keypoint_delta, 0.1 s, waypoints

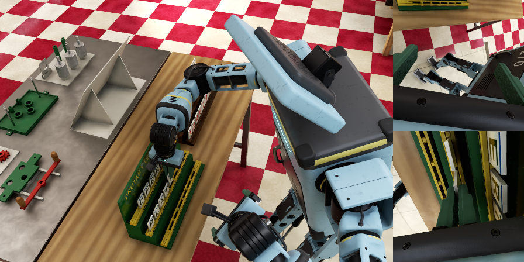R -146 1117 838, 0 100 0, -95 0 32, 4. L 49 839 504, -14 71 69, 65 -46 60, 110. Base. Camera 1253, -3 73 68, 100 4 0

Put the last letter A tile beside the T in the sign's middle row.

R500502500496500502504500499 L501500500498499501499500499 B500500500
